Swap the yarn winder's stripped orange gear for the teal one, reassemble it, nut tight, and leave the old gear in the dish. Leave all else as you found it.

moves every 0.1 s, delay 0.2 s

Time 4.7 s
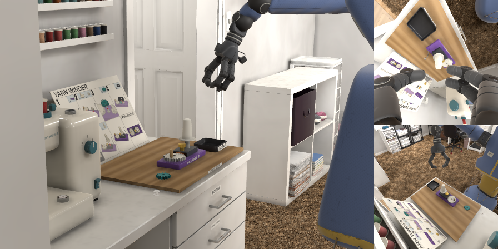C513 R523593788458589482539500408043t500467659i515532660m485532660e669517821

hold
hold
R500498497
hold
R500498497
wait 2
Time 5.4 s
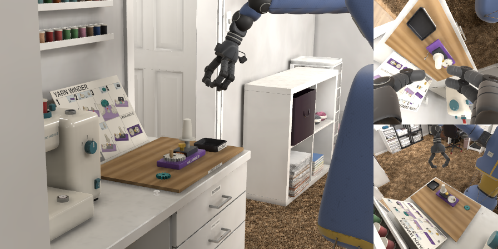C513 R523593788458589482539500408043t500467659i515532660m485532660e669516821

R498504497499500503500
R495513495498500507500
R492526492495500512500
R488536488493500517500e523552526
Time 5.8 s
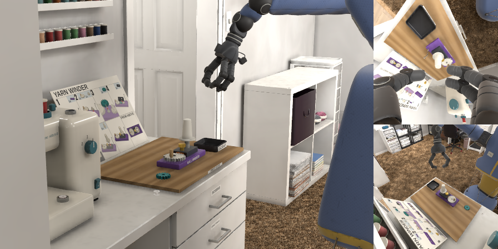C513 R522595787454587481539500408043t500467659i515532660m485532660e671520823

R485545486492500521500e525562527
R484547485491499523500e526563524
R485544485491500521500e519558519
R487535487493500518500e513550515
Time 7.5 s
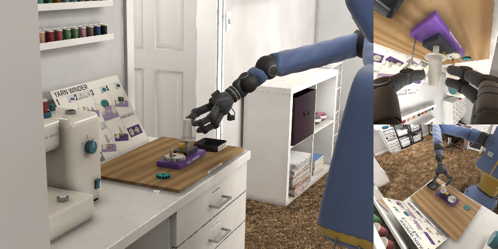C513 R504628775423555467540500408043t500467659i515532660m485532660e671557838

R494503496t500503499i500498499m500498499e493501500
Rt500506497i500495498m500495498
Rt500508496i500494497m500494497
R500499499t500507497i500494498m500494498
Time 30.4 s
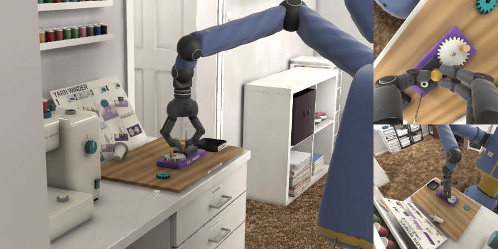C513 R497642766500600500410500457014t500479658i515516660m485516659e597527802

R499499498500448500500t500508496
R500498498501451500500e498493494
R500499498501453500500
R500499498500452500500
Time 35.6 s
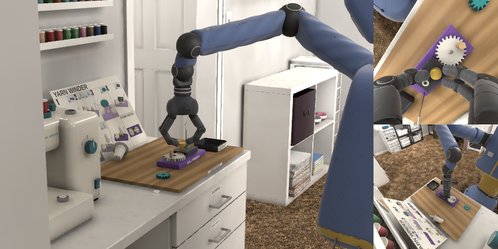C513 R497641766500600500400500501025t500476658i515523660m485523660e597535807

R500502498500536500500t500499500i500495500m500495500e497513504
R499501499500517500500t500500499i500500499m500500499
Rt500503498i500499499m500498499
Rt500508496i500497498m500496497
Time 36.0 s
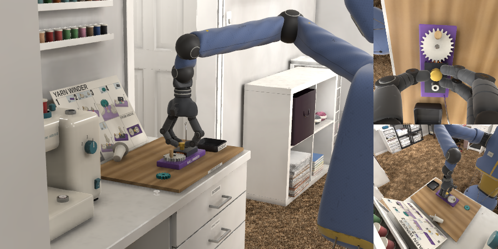C513 R497642766500600500413500550019t500477659i515518660m485518660e596539808

Ri500495498
R499498499500486500500t500509497i500494498m500495498e500484492
R499498499500468500500e501474488
R499497499501455500500
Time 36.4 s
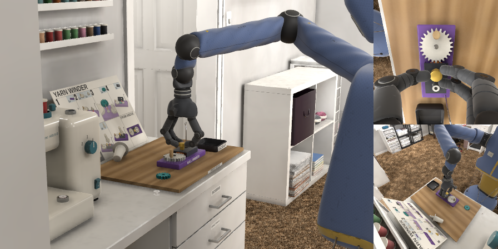C513 R497642766500600500410500544015t500479657i515517659m485516658e596537807

R499498499501449500500e500485492
R499499499500448500500t500508496
R499498499500448500500e500485491
R499498499500448500500
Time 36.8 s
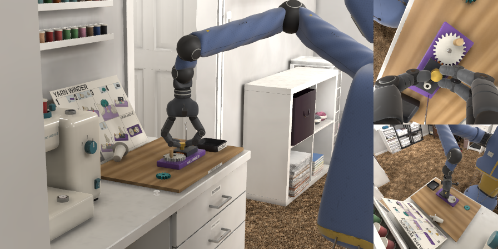C513 R498642766500600500402500478015t500479658i515516659m485516659e597529804

R499498498500447500500e499485489
R499498498500448500500
R499498498501450500500e498492494
R500498498501453500500
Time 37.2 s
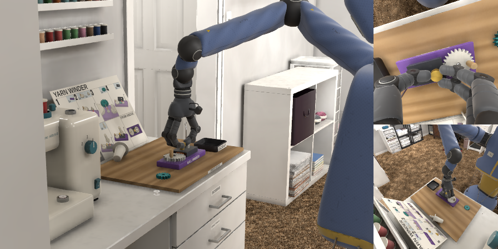C513 R497642766500600500443500418015t500479658i515517659m485516659e598522800

R500498498500452500500
R500498498500450500500e498487488
R500498498501448500500
R500498498501448500500
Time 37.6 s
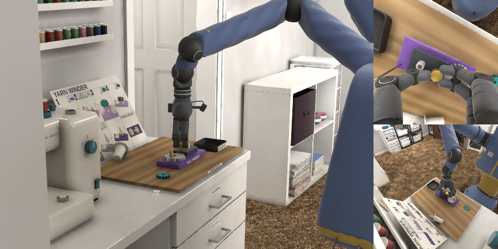C513 R497642766500600500509500400015t500479658i515517659m485516659e598518797

R500498498500448500500e497484486
R501498498500447500500
R501498498501447500500
R501498498501446500500e497484482
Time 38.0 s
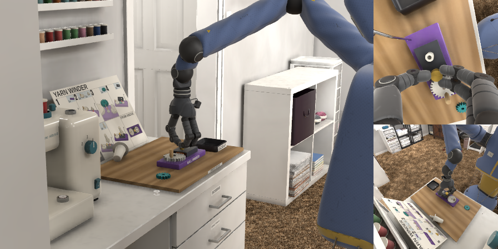C513 R497642766500600500575500434015t500479658i515517659m485516659e597511790

R501498498500446500500
R501498499500446500500e497484481
R501498499500446501500
R501498499501446501500
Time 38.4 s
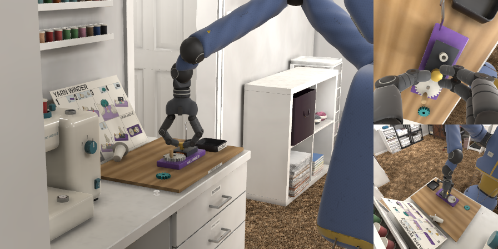C513 R497642766501600500600499506015t500479658i515517659m485516659e596503782

R501498499501447500500e495485479
R500498499500446500500
R500498499500446500500e494487477
R500498500500446501500
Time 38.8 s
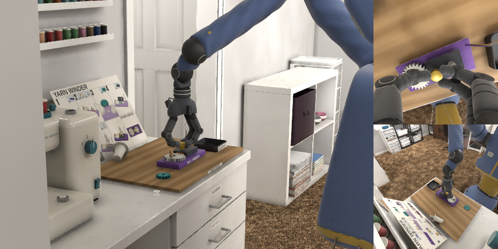C513 R497642766501600500566499575014t500480658i515517659m485516659e595496773

R500498500500447500500
R500498500500450500500
R499498500500458500500t500505498i500496498m500497499e496497492
R499497500500477501500t500501500i500499500m500499500e500503505
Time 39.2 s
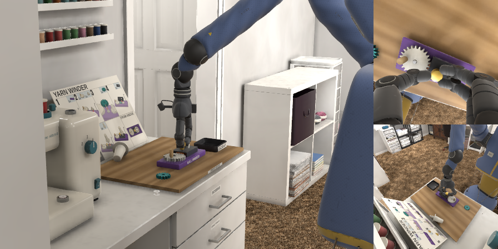C513 R498642766501600500496500600014t500480658i515517659m485516659e593491763

R499497500500501501500t500499500i500501500m500501500e502508514
R499495500500528500500t500498500i500503500m500503500
R499495499500547500500t500497499i500504499m500504499
R499496499500555500500t500497499i500504500m500504500
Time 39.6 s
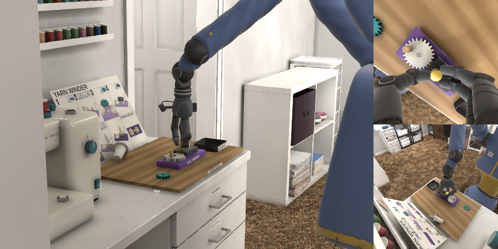C513 R497641766500600500492500600018t500477659i515518660m485518660e595492767

R500497499500555500500
R500498499500554500500t500499500i500502500m500503500e501518523
R501499499500555500500i500502500m500502500
R501500499500555500500t500501501m500502501
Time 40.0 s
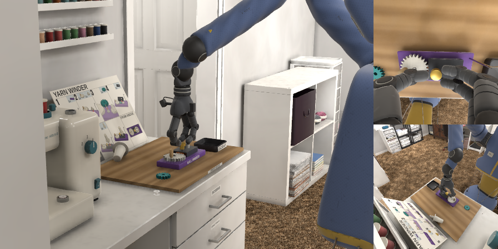C513 R497640766500600500565500576025t500474658i515522660m485521659e597499778

R500499499500554500500e499519519
R500499499500554500500
R500499498500554500500
R500500499500553500500e498520516
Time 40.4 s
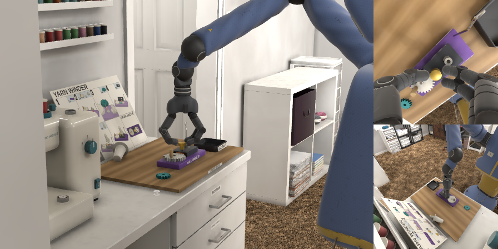C513 R497640766499600500600501507026t500475659i515523660m485523660e598506787

R500499499500552499500
R500499498500551500500
R500499498500551500500e499519514
R501499499500552500500
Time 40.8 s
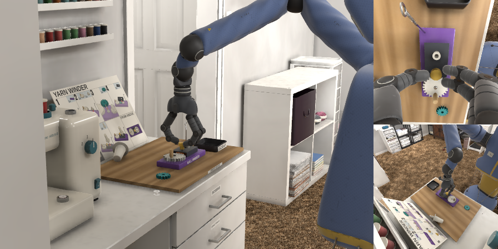C513 R497640766500600500577500436026t500475659i515523660m485523660e598514793

R500499499500552500500
R500499499500552500500e498518512
R500499499500551500500
R500499498500551500500e497517509
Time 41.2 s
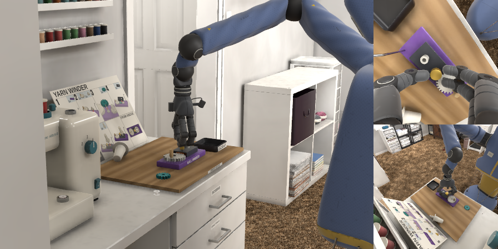C513 R497641766500600500512500401026t500475659i515523660m485523660e598521799

R500500498499552500500
R500499499500552500500e497517509
R500499499500552500500
R500499498500552500500e497516507
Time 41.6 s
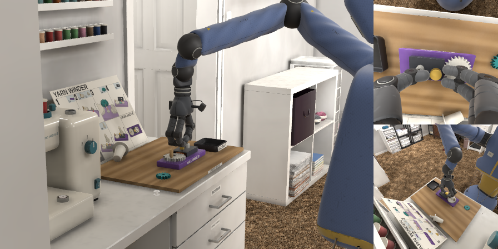C513 R497641766500600500441500419026t500475659i515523660m485523660e598527803

R501499499500552500500
R500499499500551500500e498515506
R500500499500550500500
R500502498500549500500t500505500i500496501m500495500
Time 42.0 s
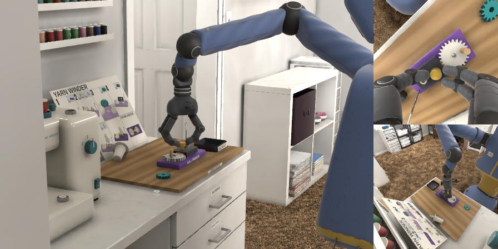C513 R497640766500600500402500481026t500475659i515523660m485523660e597533806

R500503498500549500500e497516506
R500503499500543500500t500500499i500495501m500495500
R499501499500525500500t500499500i500498500m500499500
R499500499500509500500t500502499i500499499m500499499
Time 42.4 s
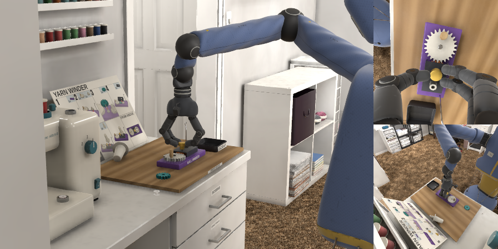C513 R497642766500600500412500547019t500478659i515520661m485519660e596539808

Rt500506498i500497498m500497498
Rt500509496i500495497m500495497
hold
R499499499500494500500t500509496i500494498m500495498e500492496
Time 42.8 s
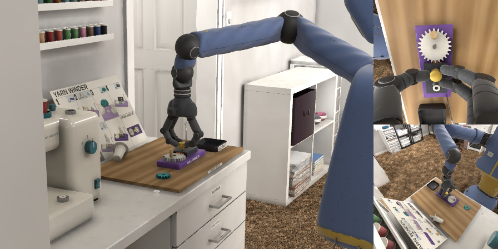C513 R497642766500600500416500554016t500478658i515517659m485516659e596540809

R499498499500477500500i500495498e501477490
R499498499501461500500
R499498499500452500500m500496499e500482491
R499498499500448500500
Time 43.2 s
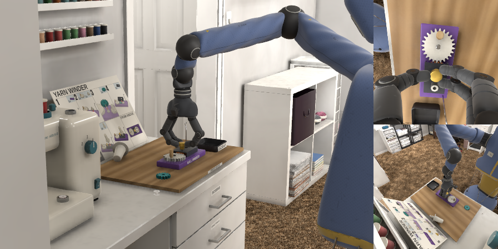C513 R498642766500600500404500528015t500479658i515516659m485516659e597533806

R499498499500447500500
R499498499500446500500e500486491
R499498499500447500500
R499498498501447500500e499484489
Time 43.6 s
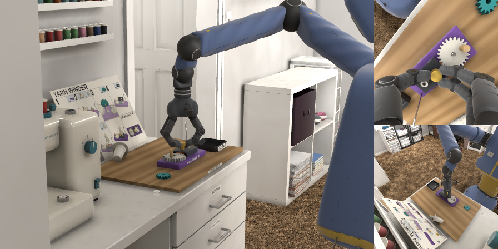C513 R497642766500600500410500456015t500479658i515516659m485515659e597527802

R499498498500449500500
R499498498500452500500e498493494
R500498498500455500500
R500498498501452500500
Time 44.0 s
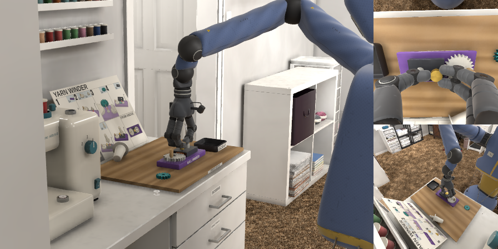C513 R497642766500600500462500407015t500479658i515517659m485516659e598521799

R500498498501449500500e497486488
R500498498501448500500
R500498498500448500500e498484486
R501498498500448500500
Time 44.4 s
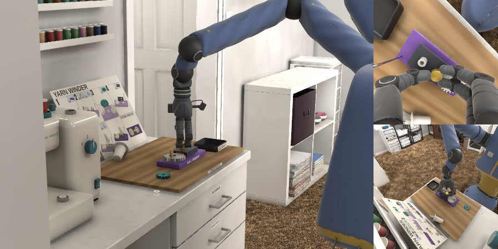C513 R497642766500600500532500405015t500479658i515517659m485516659e597516795

R501498498501448500500
R501498498501448500500e497484483
R501498498501447500500
R501498498500446500500
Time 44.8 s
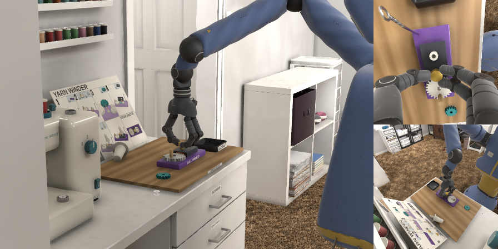C513 R497642766500600500588500453015t500479658i515517659m485516659e597508788

R501498499500446500500e497484481
R501498499500445500500
R501497499501445501500
R501498499500446501500e496485479
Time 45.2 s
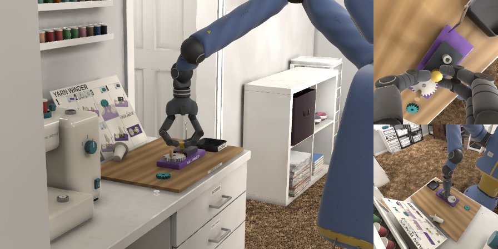C513 R497642766501600500595499530015t500479658i515517659m485516659e596501779

R500498500500446500500
R500498499500446500500
R500498499500446500500
R500498499500447500500
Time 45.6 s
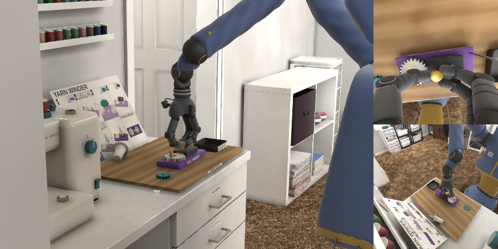C513 R497642766500600500546500589015t500480658i515517659m485516659e595494770

R499498499501449501500e495493484
R500498499500463501500
R500498500500483500500
R499499500500496500500
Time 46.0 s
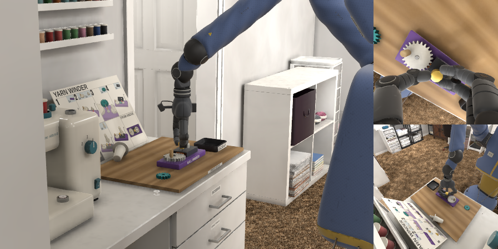C513 R498642766500600500479500598015t500480658i515517660m485516659e594490762

hold
hold
R499497499e500505507
R499496499e501506511
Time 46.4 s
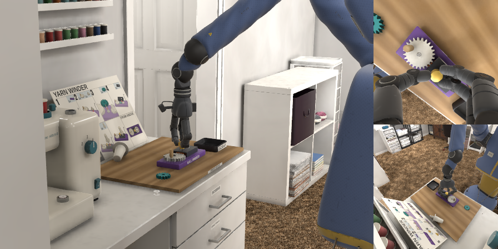C513 R497642766500600500475500597015t500480658i515517660m485516659e593490762

R499495499e502506512
R500494499m500494497e502505510
R500494499e501504508
hold
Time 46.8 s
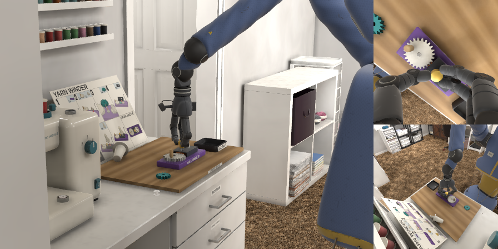C513 R497640766500600500475500597014t500480658i515517660m485516659e595491766

hold
hold
hold
R501497498500501500500e500504505
R504495496500504500500e504506512
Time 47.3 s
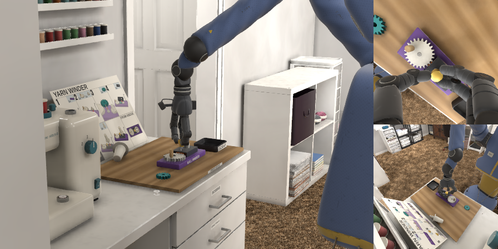C513 R497640766500600500476500597014t500480658i515517660m485516659e595491767

R513494492500511500500e512509525
R522495487500520500500e519516539
R532504481500530500500e522532556
R537514479500536499500e519542559
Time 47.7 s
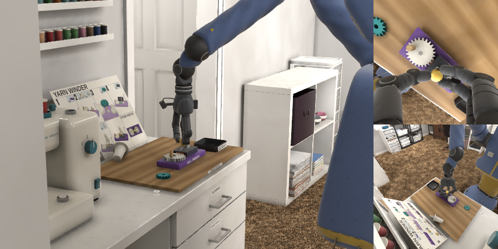C513 R501638764500600500487500599014t500480658i515517660m485516659e601494776

R534523482500534499500e510537544
R526526484500529499500e502526526
R515521488500519499500
R507513493500509499500
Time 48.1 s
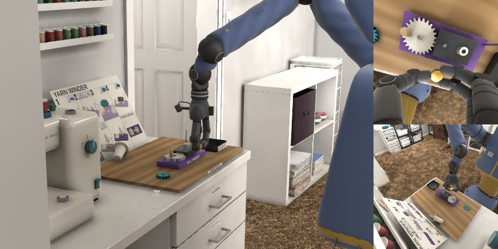C513 R515645758499600500533500594014t500480658i515517660m485516659e606508795

R503505497500503499500
hold
R500498499500500500500
R500498499
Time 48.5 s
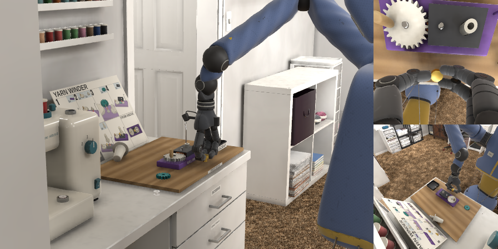C513 R518650755500600500546500589014t500480658i515517660m485516659e605510796

hold
R500499499
R500500499
R500502499
R500503499
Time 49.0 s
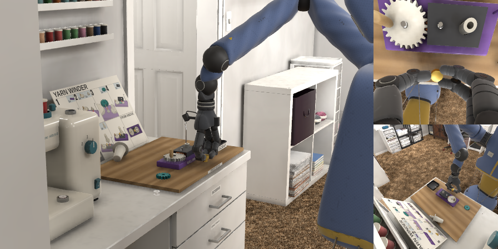C513 R518651755500600500546500589014t500480658i515517660m485516659e605510797

R500504499
R500504499
R500505498
R500504498
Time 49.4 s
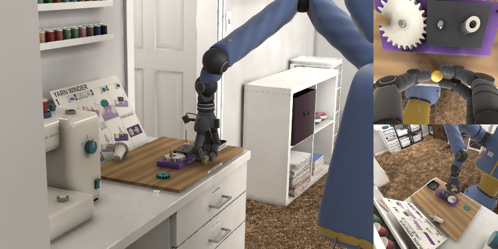C513 R518653756500600500546500589014t500480658i515517660m485516659e605512797

hold
R500498499
hold
hold
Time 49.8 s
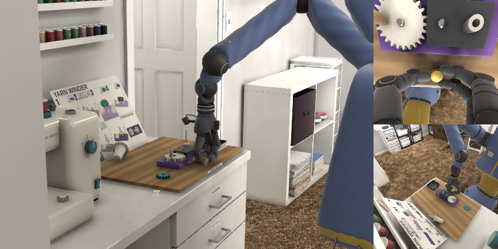C513 R518653755500600500546500589014t500480658i515517659m485516659e604512797

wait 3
R501499499500501500500t500503499i500497499m500497499
Rt500499500i500499500m500499500
Rt500499500i500502500m500501500
Rt500498500i500503500m500503500
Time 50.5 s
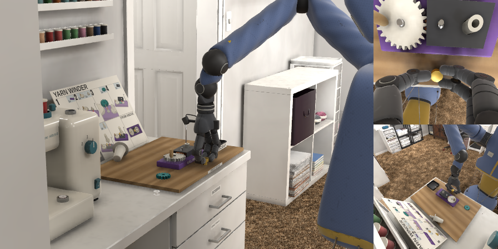C513 R518653755500600500546500589015t500479658i515517659m485516659e604512797

R500496499500501500500t500497500i500504500m500504500
R499491499500503500500t500494500i500507500m500509500
R496485502500511501500
R492481506500521501500t500499500i500503501m500504501
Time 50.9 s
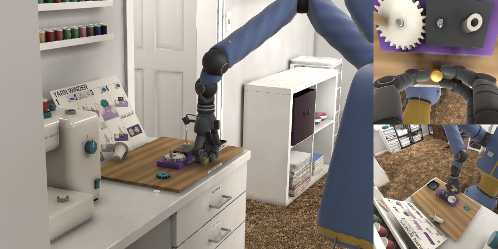C513 R518652756500600500547500588022t500476659i515520659m485519659e605512797

R488479511500534500500t500492500i500509501m500509501
R484479514500544499500t500489506i500513508m500512508e498505503
R482480516500550500500t500487510i500512508m500511508e496507503
R481482518501552500500i500509508m500509508e495510504
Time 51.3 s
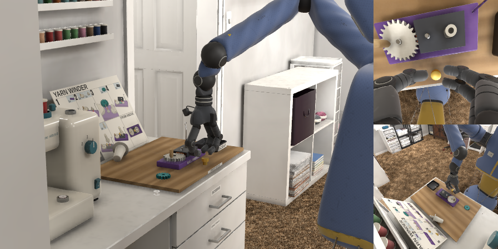C513 R514645759500600499576501565037t500469659i515529661m485529660e607512799

R481485518500552500500i500506505m500506505e493514505
R480488518500550500500t500497502e491515505
R483493515500543500500i500501501e490515505
R487499511501534500500t500500499e491514504
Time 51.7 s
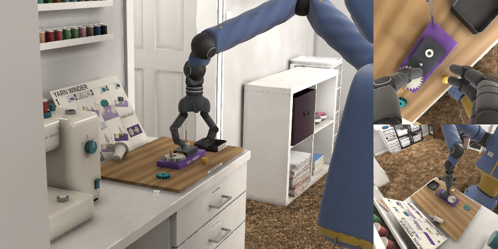C513 R506638767500600499600500496060t500458669i515541670m485541670e605517801

R492503506501521500500t500501499e493511503
R496503502501510500500t500501500
R499501500t500499501
hold
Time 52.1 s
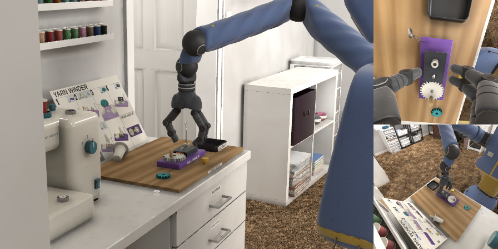C513 R501638771500600500589500455062t500458669i515542671m485542671e602521802

hold
R500499498
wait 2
R500503499
R500509498
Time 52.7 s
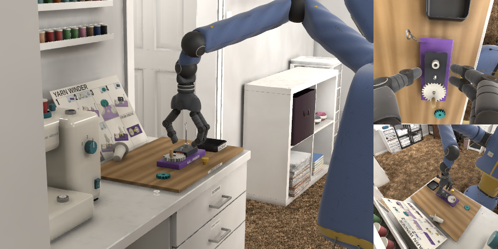C513 R500639771500600500589500454063t500457670i515542671m485542671e602521802

R500515498
R500517498t500503497i500496494m500496494
R500513499t500505492i500495493m500495493
R500507499t500505492i500496492m500496492
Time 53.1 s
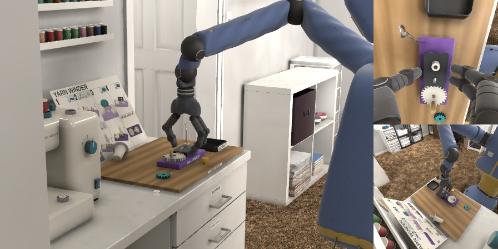C513 R500645771500600500589500454061t500457669i515540670m485540670e600524803

R501502498t500503498i500501501m500501501
R501500498t500502504i500498502m500498502
Rt500505504i500495502m500495502
Rt500507502i500492499m500493499
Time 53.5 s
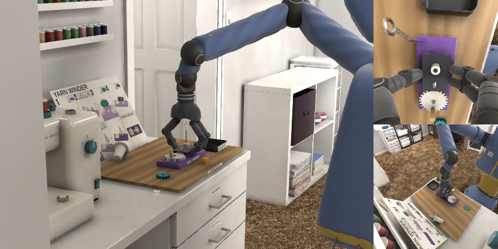C513 R500647771500600500589500454056t500460665i515539666m485539666e600525804

Rt500508500
R500499499t500509496i500493496m500493496
R500497499
R500493499
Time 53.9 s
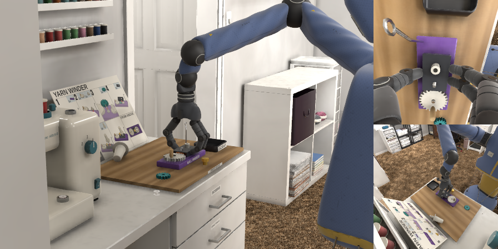C513 R500647771500600500589500454053t500461668i515537666m485537666e600525804

R500487499
R500481498
R496478496
R491477494e495489489
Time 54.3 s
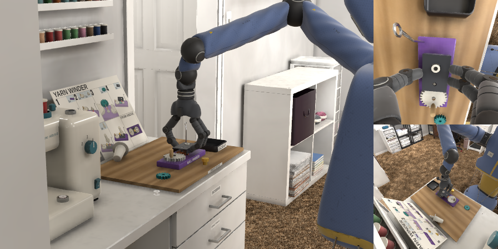C513 R500642771500600500589500454053t500461666i515537664m485536664e601523803

R480479489e484491482
R468481484e474495477
R458488478e463501471
R452496475e457507468
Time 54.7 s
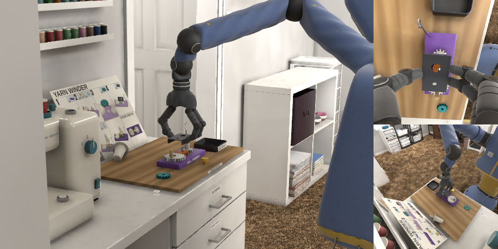C513 R492634767500600500589500454053t500461666i515537664m485536664e596519796

R450505473e454513466
R450511474
R453519475
R456524477
